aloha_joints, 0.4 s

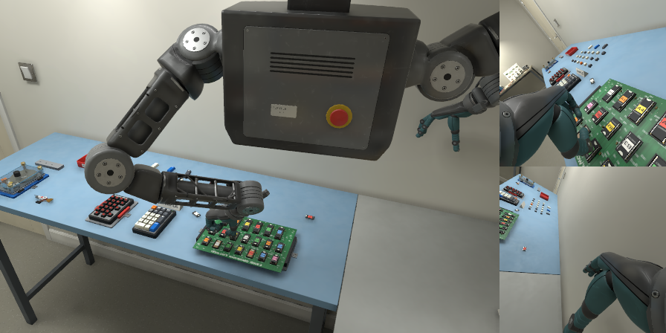R joints -5 127 -36 128 3 17 76, 352 -382 308, 1 -1 -100, 64 77 0, 96, tips 15 -12 123, 21 106 124, 4 106 125, -13 107 122. L joints -47 34 -46 124 -46 -95 131, 60 225 54, 1 2 -100, -37 -93 -3, 12, tips 18 -28 106, 17 -67 108, 6 -43 74, -10 -40 66. Torso joints 577. Base. Camera -736 -37 803, 83 19 -52, 23 -97 1
[-0.821, 0.586, -0.805, 2.157, -0.808, -1.664, 2.289, 0.12, 0.018, -0.028, 0.106, 0.017, -0.067, 0.108, 0.006, -0.043, 0.074, -0.010, -0.040, 0.066, -0.092, 2.224, -0.634, 2.236, 0.052, 0.302, 1.332, 1.00, 0.015, -0.012, 0.123, 0.021, 0.106, 0.124, 0.004, 0.106, 0.125, -0.013, 0.107, 0.122, 0.577, 0.000, 0.000, 0.000]

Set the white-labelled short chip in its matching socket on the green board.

[-0.741, 1.029, -0.855, 2.211, -0.847, -1.285, 2.058, 0.12, 0.018, -0.028, 0.106, 0.017, -0.067, 0.108, 0.006, -0.043, 0.074, -0.010, -0.040, 0.066, -0.093, 2.224, -0.633, 2.236, 0.052, 0.301, 1.333, 1.00, 0.015, -0.012, 0.123, 0.021, 0.106, 0.124, 0.004, 0.106, 0.125, -0.013, 0.107, 0.122, 0.577, 0.000, 0.000, 0.000]
